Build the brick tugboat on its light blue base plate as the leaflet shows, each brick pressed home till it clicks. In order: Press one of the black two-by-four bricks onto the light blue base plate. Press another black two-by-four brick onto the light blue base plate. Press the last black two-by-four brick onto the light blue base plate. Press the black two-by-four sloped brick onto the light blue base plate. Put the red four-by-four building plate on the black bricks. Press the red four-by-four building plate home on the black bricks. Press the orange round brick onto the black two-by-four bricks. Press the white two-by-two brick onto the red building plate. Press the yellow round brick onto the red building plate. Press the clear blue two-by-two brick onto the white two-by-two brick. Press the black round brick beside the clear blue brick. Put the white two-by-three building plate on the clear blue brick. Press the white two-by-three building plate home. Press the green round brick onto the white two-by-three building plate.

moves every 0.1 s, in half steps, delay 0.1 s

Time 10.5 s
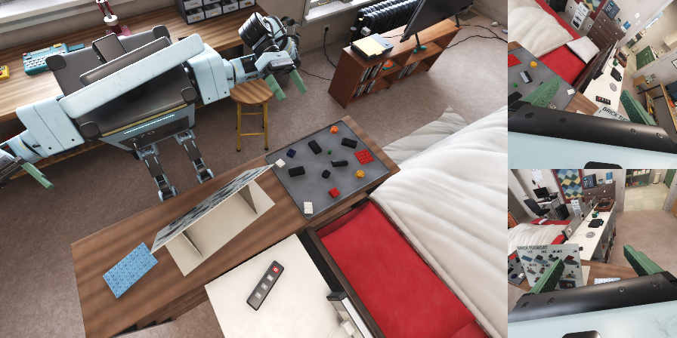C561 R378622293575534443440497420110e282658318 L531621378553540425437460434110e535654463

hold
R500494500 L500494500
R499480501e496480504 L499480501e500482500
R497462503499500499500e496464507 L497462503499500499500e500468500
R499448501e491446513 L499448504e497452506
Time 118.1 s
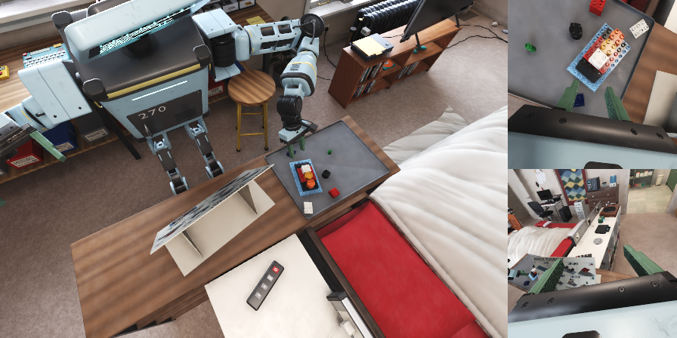C561 R395602300575534444441497419110e298636329 L546701382528591471428500430048e552631469

L486522547502466504500
L496534540502470504500
L494536530503482503500
L488532519
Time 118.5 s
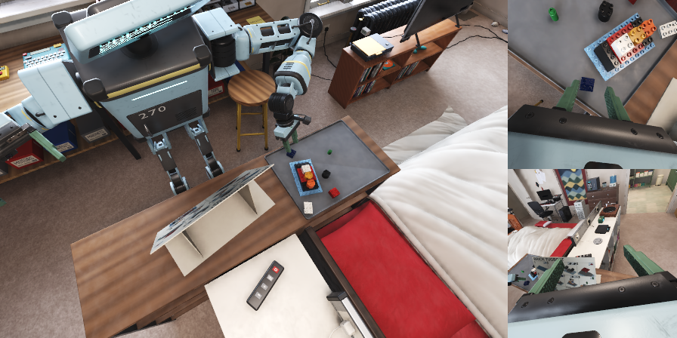C561 R395602300575534444441497419110e298636329 L544705390531592478445499416048e551632471

L490520507
L497508500500500500500
hold
L500502500
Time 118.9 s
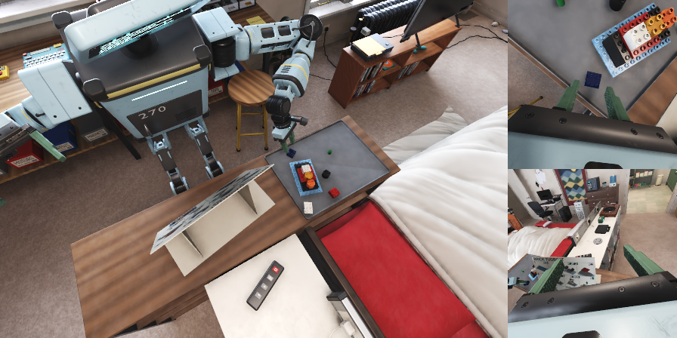C561 R395602300575534444441497419110e298636329 L542710393532593480448499415048e551632471

hold
hold
hold
L506510497
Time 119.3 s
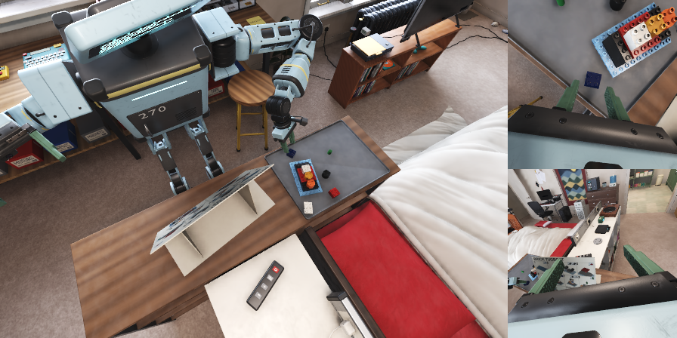C561 R395602300575534444441497419110e298636329 L542710393532593480448499415048e551632471

L508522494
L511528491
L512530492
L511526494
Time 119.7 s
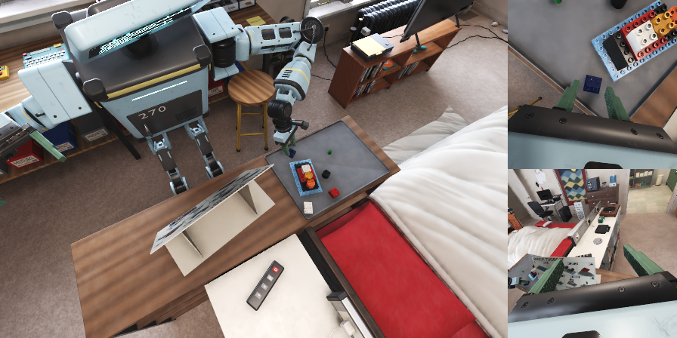C561 R395602300575534444441497419110e298636329 L544716391532593480448500415048e552633468

L507518495
L504508498501500499500
hold
L500500500
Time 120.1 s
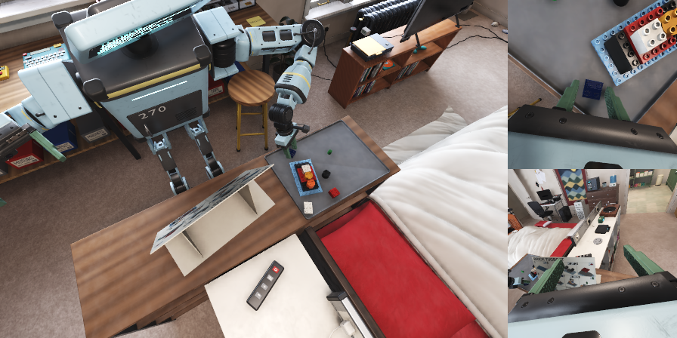C561 R395602300575534444441497419110e298636329 L545718391532593481448500415048e553634466

hold
L500500500500500500460
L500500500500500500460
L500500500500500500460
hold
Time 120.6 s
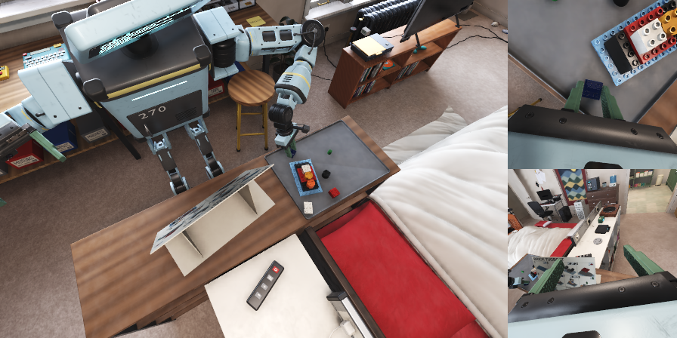C561 R395602300575534444441497419110e298636329 L546718391532593481448500415031e553634466

L500496500
L500480500
L500458500500502500500
L501442496500512500500
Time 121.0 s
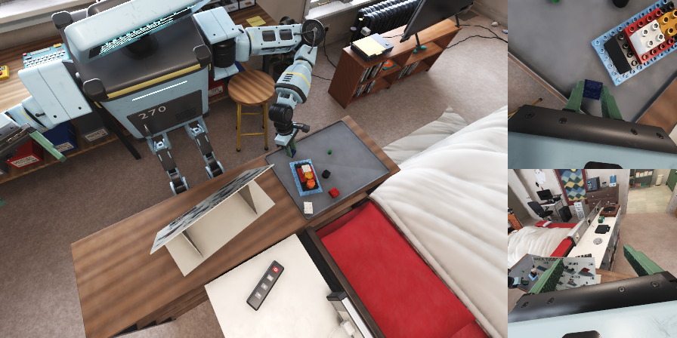C561 R395602300575534444441497419110e298636329 L545715391532593481448500415030e552633468

L504434493500522500500
L508438486499528501500
L510448477499534501500
L513460471500536500500
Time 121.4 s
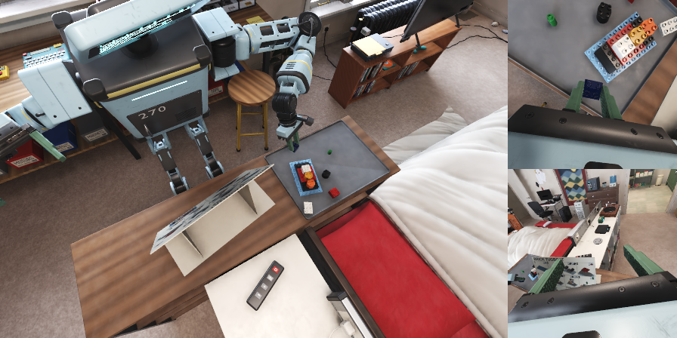C561 R395602300575534444441497419110e298636329 L547702389528593475434500425030e550631475

L516468465500536500500
L518476463499536499500
L518484460499536499500
L521488457500534500500
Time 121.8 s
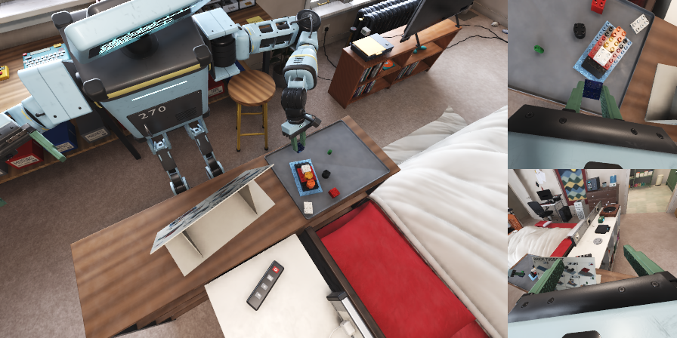C561 R395602300575534444441497419110e298636329 L550695381520593468416500446030e551630473

L522492452500534500500
L524496448500536500500
L522504450500534500500
L518518460500524500500e511498464
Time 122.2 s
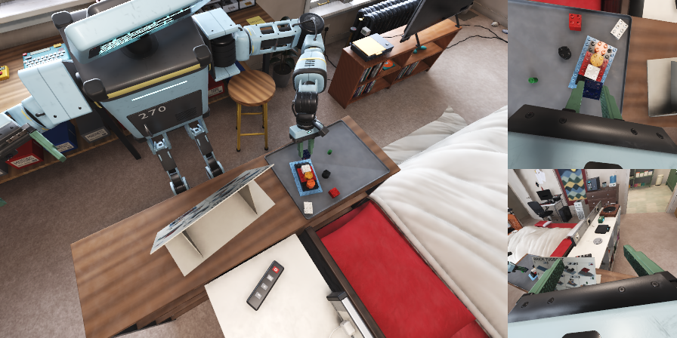C561 R395602300575534444441497419110e298636329 L555694370511593464405500470030e553630465

L512528476500512500500e507500471
L505528488e505498483
L501524499500502500500e501504493
L500514500e500506500
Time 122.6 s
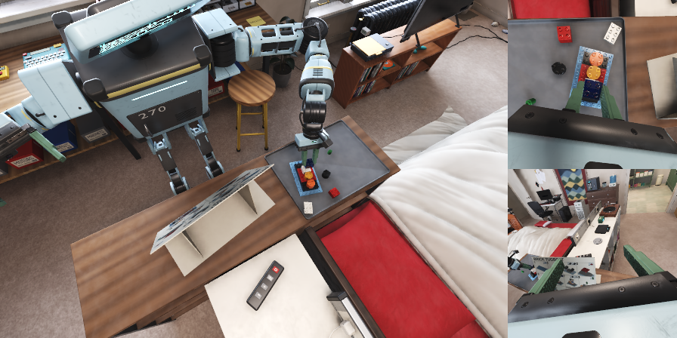C561 R395602300575535444441497419110e298636329 L557699366508593463402500478030e555630460

L499510501
hold
hold
hold
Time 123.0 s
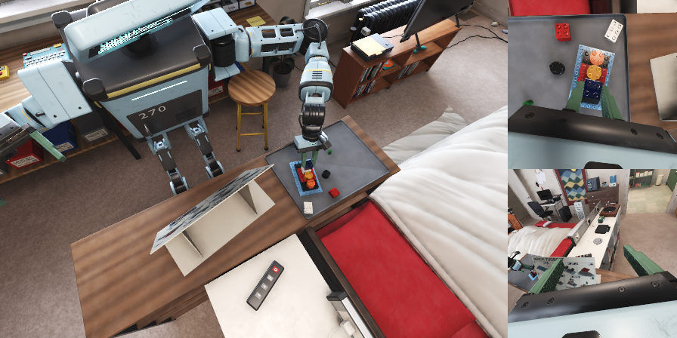C561 R395602300575534444441497419110e298636329 L557701366508593463402500479030e555631460

L500506500
L500512500499500499500
L500514500
L500514500
L500512500
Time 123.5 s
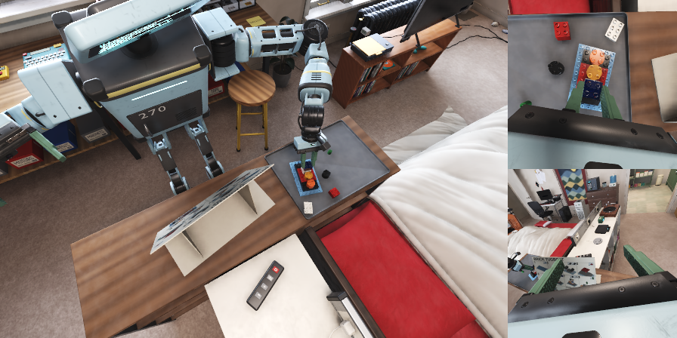C561 R395602300575534444441497419110e298636329 L557703366508592463402500479030e555631460

L500510500
L500512500
L500520500
L500524500
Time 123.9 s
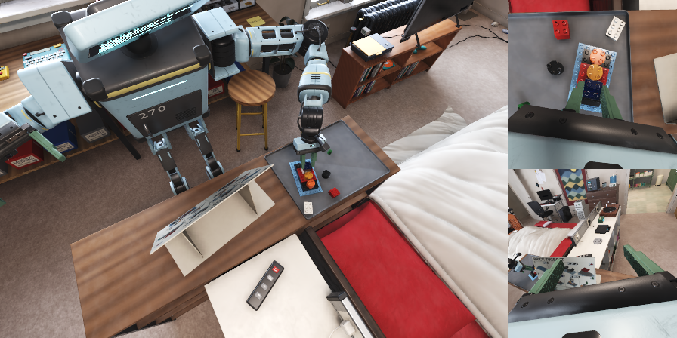C561 R395602300575534444441497419110e298636329 L557705366509592462402500479030e555632460

L500526500
L500528500
L500526500
L500516500
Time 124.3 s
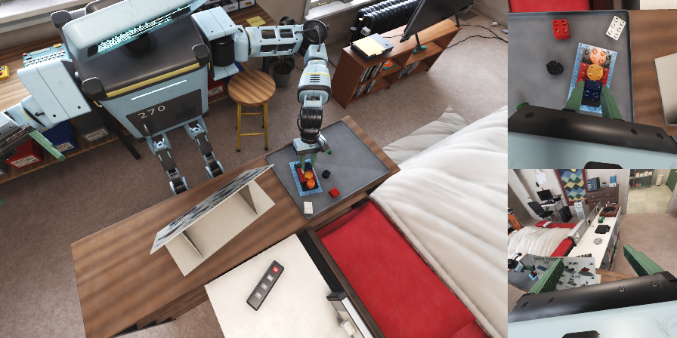C561 R395602300575534444441497419110e298636329 L557705366509592462402501479030e555632459

L500508500
L500506500
hold
hold
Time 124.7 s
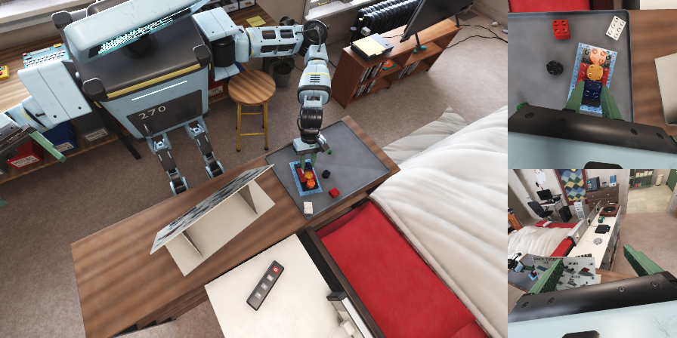C561 R395602300575534444441497419110e298636329 L557705366509592462402501479030e555632460

hold
L500504500501500501518
hold
hold
hold
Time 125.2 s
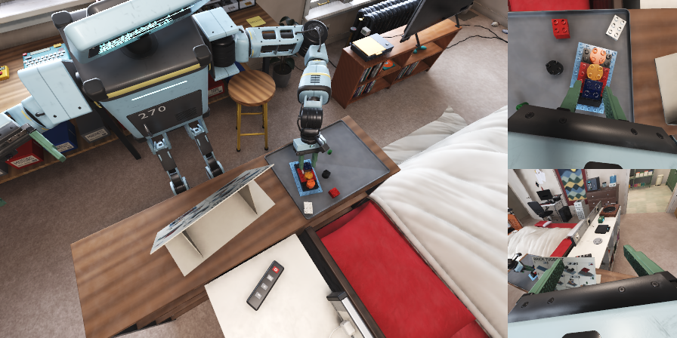C561 R395602300575534444441497419110e298636329 L557706365508592463402500479048e555632459

L500496500
L501478501
L509460503500504500500
L528462505499522501500
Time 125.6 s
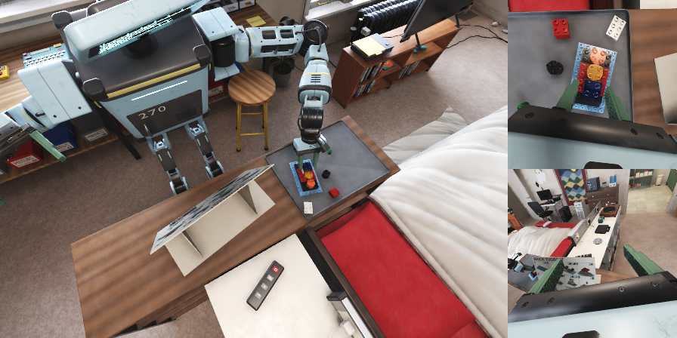C561 R395602300575534444441497419110e298636329 L557702366508592462402500479048e554631461

L551474507497542500500
L558490508497554500500
L554504506497560500500
L551514507497562500500e506498476
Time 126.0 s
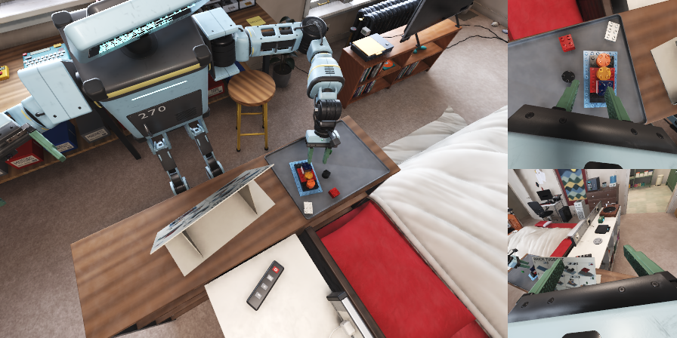C561 R395602300575534444441497419110e298636329 L568698367496592460401500511048e554631462

L551518507496562502500
L551526507496562502500
L547538503499560501500
L534542496499544501500
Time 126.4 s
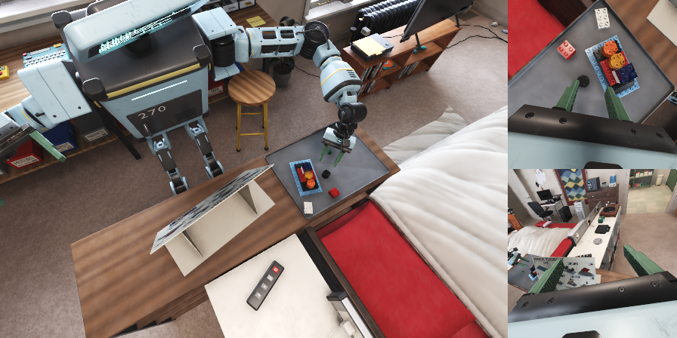C561 R395602300575534444441497419110e298636329 L579703369477591464416500554048e556632451

L511540491499522499500
L498530493
L498514496
L500504500500500500500
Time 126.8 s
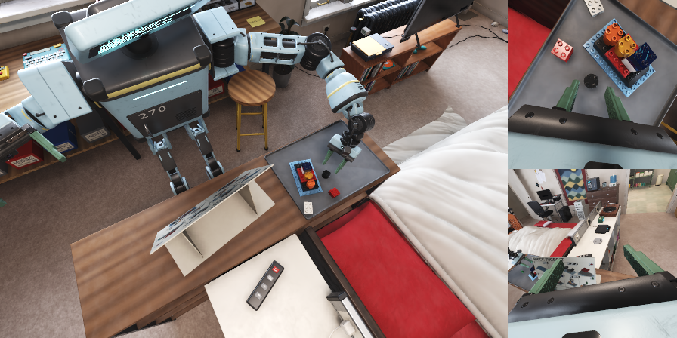C561 R395602300575534444441497419110e298636329 L581710367472590468425500566048e556635445

L500502500
hold
hold
L499502499
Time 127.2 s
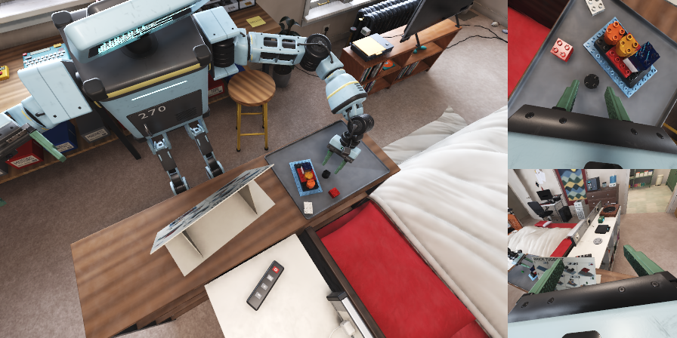C561 R395602300575534444441497419110e298636329 L581710367472590468425500566048e556635445

L496512496
L493522490
L492528488
L492528488501498499500
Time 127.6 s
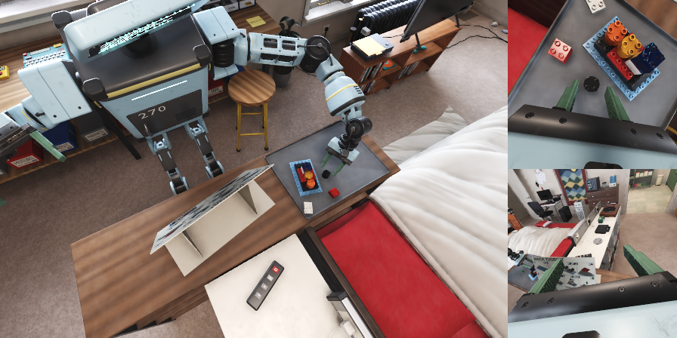C561 R395602300575534444441497419110e298636329 L580713366472590468425500566048e556636444

L494524492
L494516495
L497508497
hold
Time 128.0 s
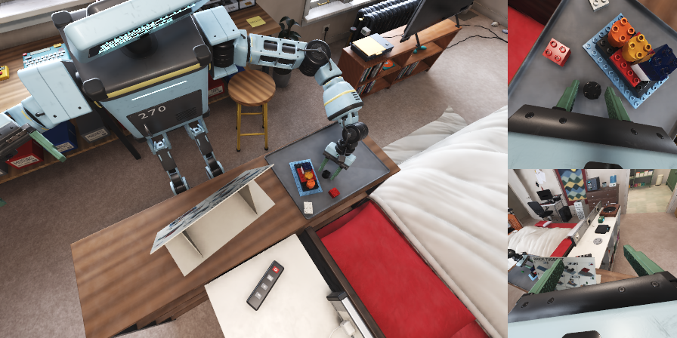C561 R395602300575534444441497419110e298636329 L579718364473591468424500565048e556639441

hold
L500500500500500500460
L500500500500500500460
L500500500500500500460
L500500500500500500469
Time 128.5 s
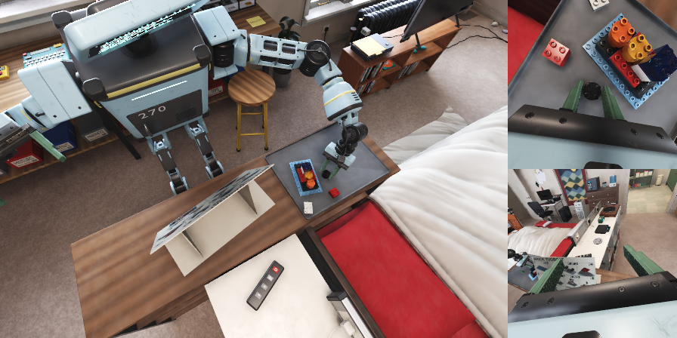C561 R395602300575534444441497419110e298636329 L579718364473591468424500565030e556639441

L500496500
L500478500e503484503
L501454501500496500500
L500432500500480500500
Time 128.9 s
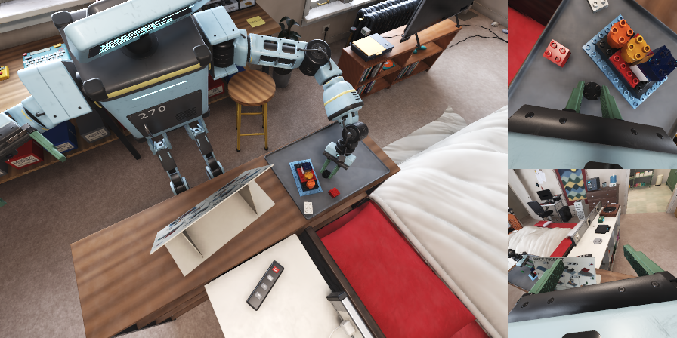C561 R396602300575534444441497419110e298636329 L579715364473591468424500565030e557636443

L496420499500462500500
L486420495500448500500
L476430491500440500500
L463444487500438500500
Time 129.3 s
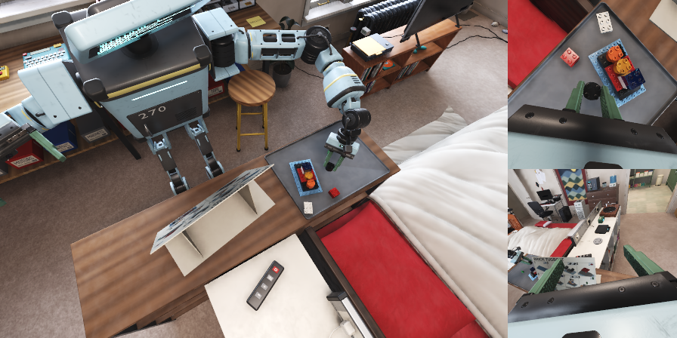C561 R395602300575534444441497419110e298636329 L577698363484591461408500539030e556630454

L453458486499440501500
L443474482499442501500
L436486478500444500500
L446504482500456500500
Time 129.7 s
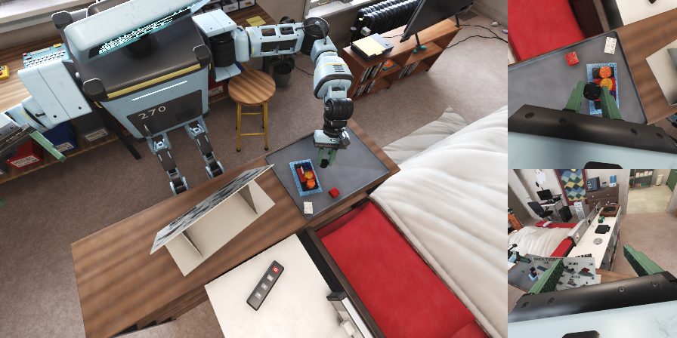C561 R395602300575534444441497419110e298636329 L568691360500590457400500501030e555628458

L464524489500474500500
L481534494500488503500
L494528497e502496489
L500518500500498500500e501494493
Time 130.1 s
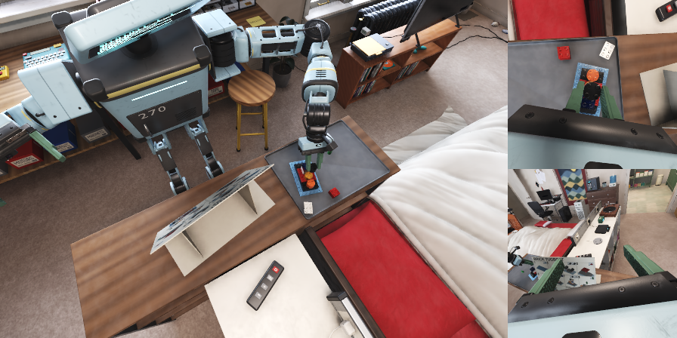C561 R395602300575534444441497419110e298636329 L559695357509591459402499479030e556628455

L500510500e500502497
hold
hold
hold
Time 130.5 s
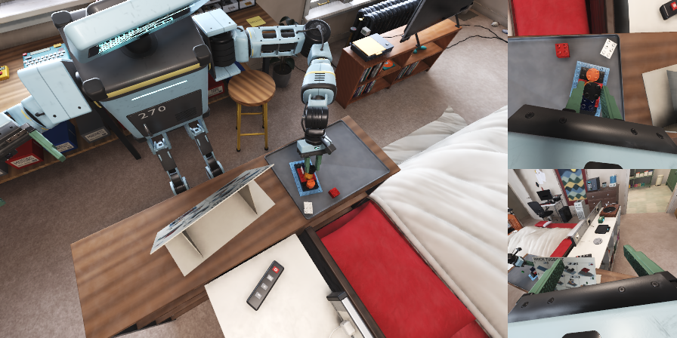C561 R395602300575534444441497419110e298636329 L559697357509591459402500478030e556628455

hold
L501508499
L500518497500502500500
L500522497
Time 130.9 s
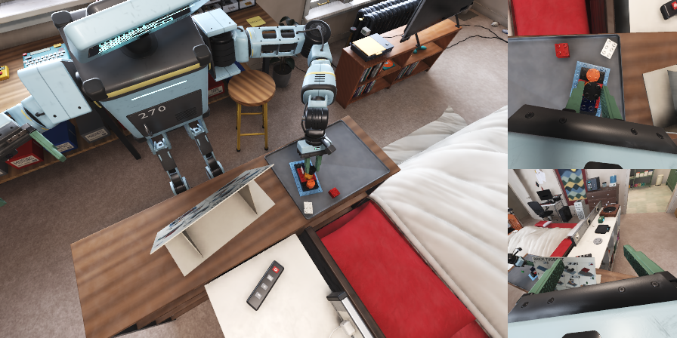C561 R395602300575534444441497419110e298636329 L559699357509591459402500479030e556629454

L501518499
L499518501
L499520504
L500518503
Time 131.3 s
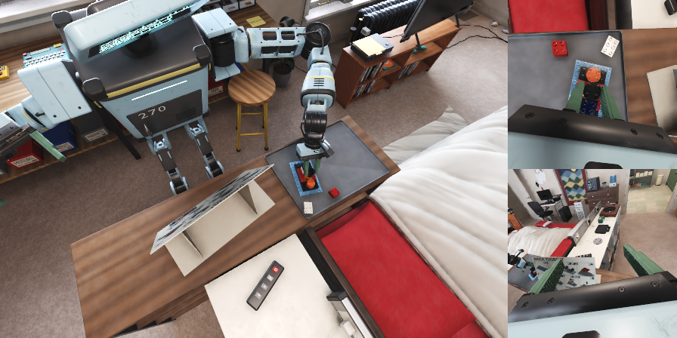C561 R395602300575534444441497419110e298636329 L559703357509591459402500479030e556630453

L500512500
L500514500
L500518500
L500522500500500500500
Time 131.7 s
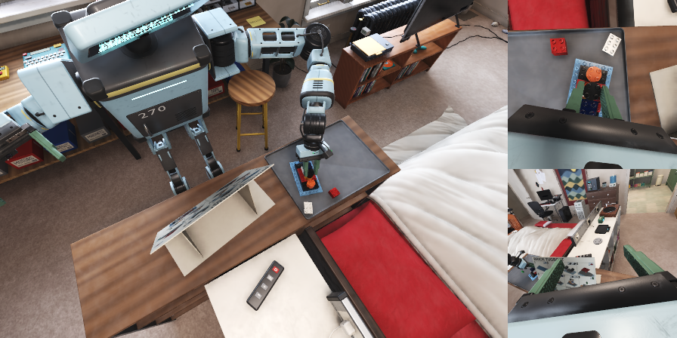C561 R395602300575534444441497419110e298636329 L559705357509590458402500479030e556631453

L500524500
L499524501
L499522501
L499514501
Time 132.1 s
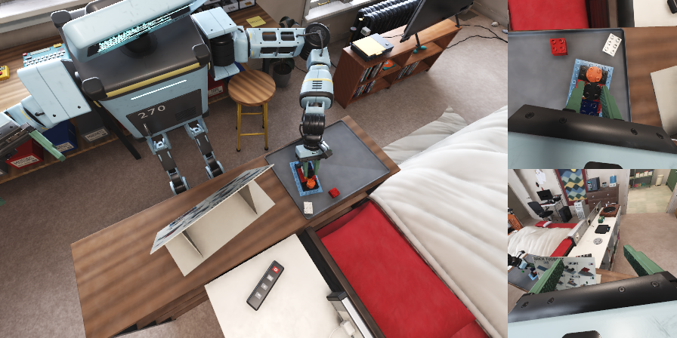C561 R395602300575534444441497419110e298636328 L559705357510590457402500479030e556631453

L499506501
L499504501
hold
hold
hold
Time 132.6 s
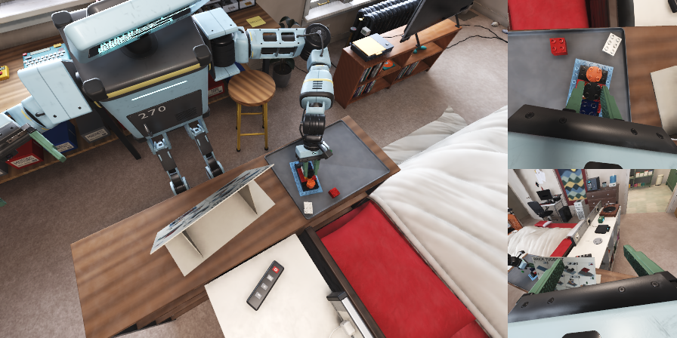C561 R395602300575534444441497419110e298636329 L559705357509590458402500479030e556631453

L500504500501500501513
hold
hold
L500498500
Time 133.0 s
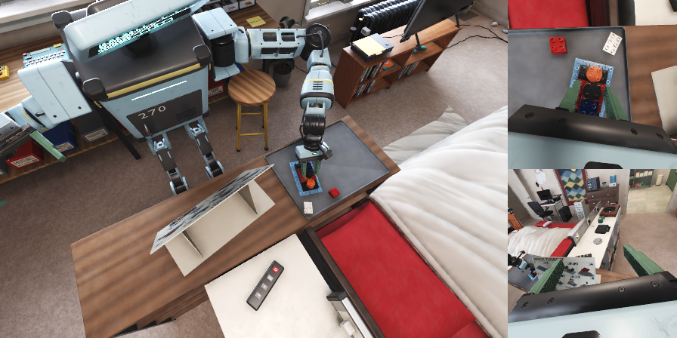C561 R395602300575534444441497419110e298636329 L559706357509590458402500479043e556631453

L500496500
L499480499
L498466493
L497464470500508500500
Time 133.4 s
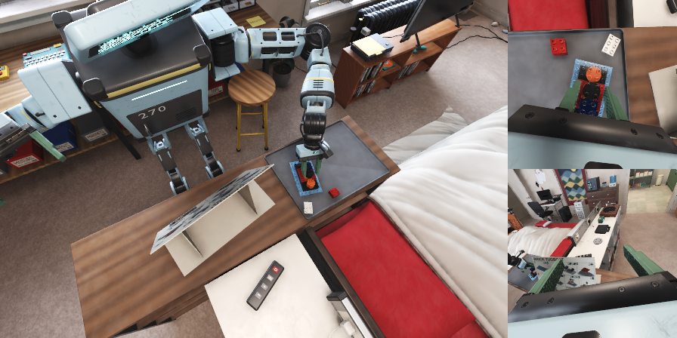C561 R395602300575534444441497419110e298636329 L559702356509590458402500479043e556630453

L497478445500516500500e505490450
L496506425500522500500e506494426
L496532419500526500500
L493546431500524500500
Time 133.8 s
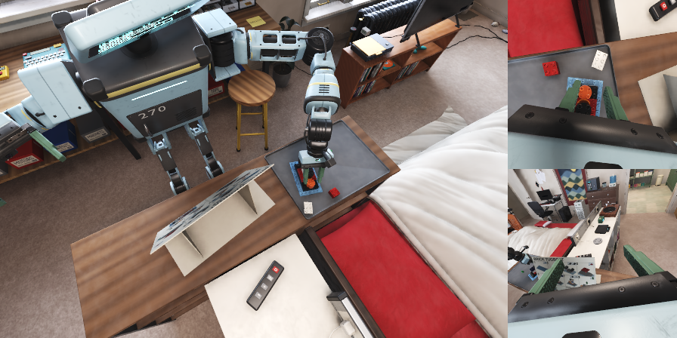C561 R395602300575535444441497419110e298636329 L558702342502591458400500494043e557630439

L495544446500520500500
L499540466
L499530480
L500520492
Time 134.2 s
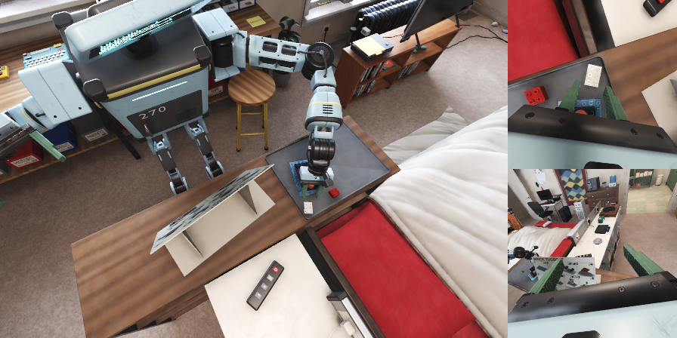C561 R395602300575534444441497419110e298636329 L557711333498591458400499503043e556634428

L500508497
L500504500
L500502500
hold
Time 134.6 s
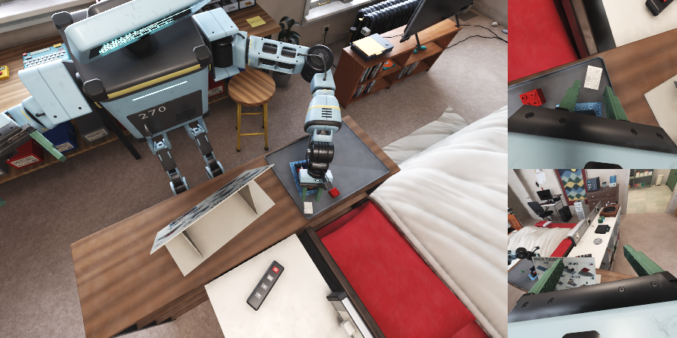C561 R395602300575534444441497419110e298636329 L557712333498591458400500503043e556634428

hold
L498510493
L498522487
L498528485
L499528486
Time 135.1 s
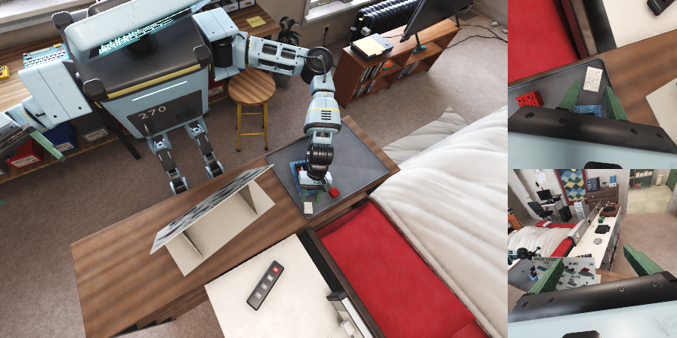C561 R395602300575534444441497419110e298636329 L557715331498591458400500503043e555636425

L500524489
L500516492
L500508497
hold
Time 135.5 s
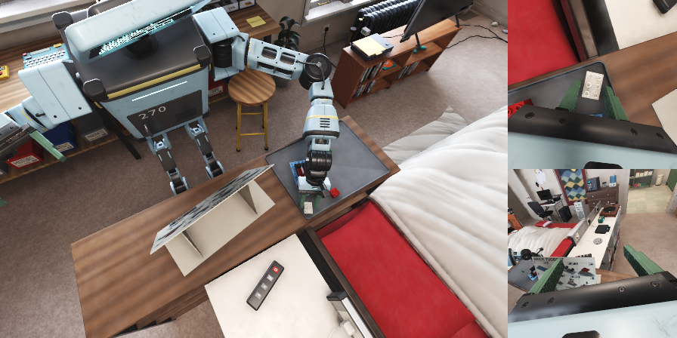C561 R395602300575534444441497419110e298636329 L557720329498591458400500503043e554638422

hold
L500500500501500499460
L500500500501500499460
L500500500500500500460
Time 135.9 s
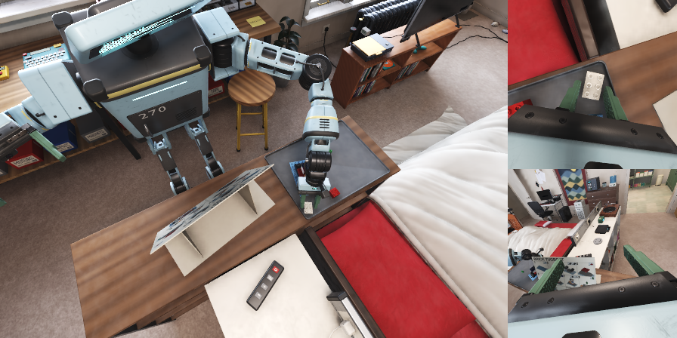C561 R395602300575534444441497419110e298636329 L557720329499591458400500503034e554638422

L500500500500500500469
L500496500
L500478500
L500458500e505476510
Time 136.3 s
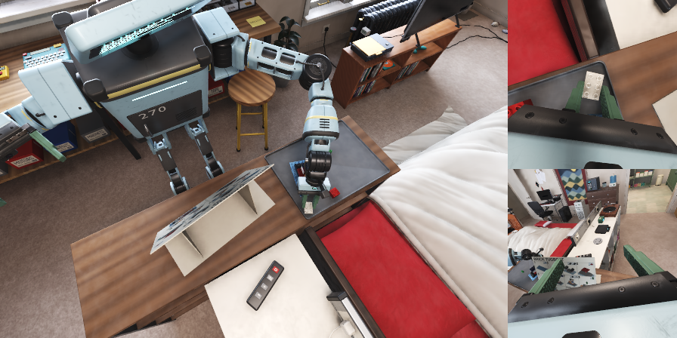C561 R395602300575534444441497419110e298636329 L557718329499591458400500503031e554637422

L501434501500496500500e506464514
L502418507500494500500e507462525
L499410524500490500500e509462544
L499418545500488500500e509464561
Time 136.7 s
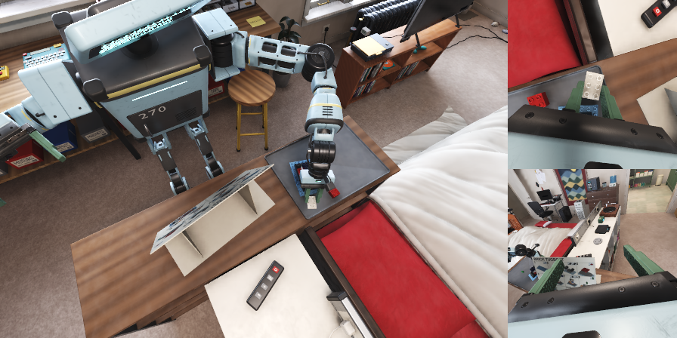C561 R395602300575534444441497419110e298636329 L557703330500591458400500500031e555631425

L500440574500486500500
L499458592499484501500
L500478600500484503500
L498486602501486501500
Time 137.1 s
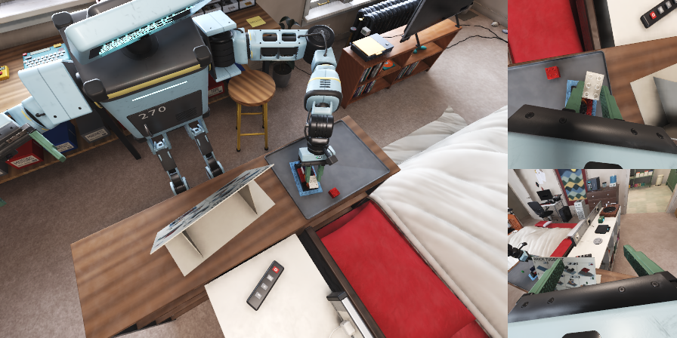C561 R395602300575534444441497419110e298636329 L557691350506590457401500487031e557627449

L498496596501488501500
L499504584500490500500
L499520559500494500500
L500530533
